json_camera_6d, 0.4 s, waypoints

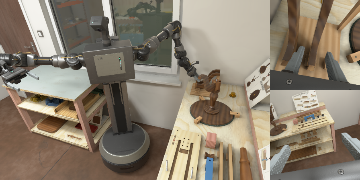R -589 -38 962, 88 43 -20, -43 53 -73, 110. L 574 -96 1572, 68 72 13, -39 51 -77, 46. Base. Camera 907, -9 -85 -53
{"right": {"position": [-0.589, -0.038, 0.962], "rotation": [0.206, -0.726, -0.656, -0.432, 0.534, -0.726], "gripper": 0.110}, "left": {"position": [0.574, -0.096, 1.572], "rotation": [0.616, -0.474, -0.630, -0.389, 0.512, -0.766], "gripper": 0.046}, "base": [0.000, 0.000, 0.000]}

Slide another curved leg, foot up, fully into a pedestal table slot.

{"right": {"position": [-0.589, -0.037, 0.962], "rotation": [0.206, -0.726, -0.656, -0.432, 0.534, -0.726], "gripper": 0.110}, "left": {"position": [0.631, -0.043, 1.579], "rotation": [0.607, -0.482, -0.632, -0.389, 0.513, -0.765], "gripper": 0.046}, "base": [0.000, 0.000, 0.000]}
